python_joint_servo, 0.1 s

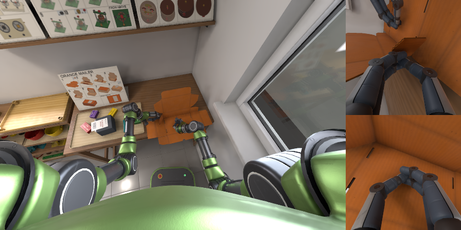R joints -12 -10 101 44 -71 39, 504 -45 843, 70 25 -67, 52 -82 25, 0, tips 0 3 141, 12 1 145, -12 2 143. L joints 5 9 83 23 -95 -77, 541 95 867, 18 -87 -46, -23 42 -88, 0, tips 0 -3 141, 12 -1 144, -12 -2 144. Torso joints 676. Base. Head -2 60. Camera 96 -1 1665, 50 -2 -87, -3 -100 0
right.servo_j([-0.201, -0.182, 1.766, 0.775, -1.235, 0.672])
right.gripper.move(0.000)
right.move_thumb(0.000, 0.003, 0.141)
right.move_index(0.012, 0.001, 0.145)
right.move_middle(-0.012, 0.002, 0.143)
left.servo_j([0.087, 0.159, 1.457, 0.410, -1.662, -1.335])
left.gripper.move(0.000)
left.move_thumb(0.000, -0.003, 0.141)
left.move_index(0.012, -0.001, 0.144)
left.move_middle(-0.012, -0.002, 0.144)
torso.move(0.676)
base.move(0.000, 0.000, 0.000)
head.move(-0.034, 1.046)

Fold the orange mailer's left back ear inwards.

right.servo_j([-0.200, -0.176, 1.724, 0.783, -1.227, 0.660])
right.move_thumb(0.000, 0.019, 0.130)
right.move_index(0.012, -0.014, 0.136)
right.move_middle(-0.012, -0.014, 0.136)
left.servo_j([0.009, 0.087, 1.567, 0.380, -1.620, -1.299])
left.move_thumb(0.000, -0.020, 0.130)
left.move_index(0.012, 0.014, 0.136)
left.move_middle(-0.012, 0.014, 0.136)
torso.move(0.675)
head.move(-0.037, 1.044)
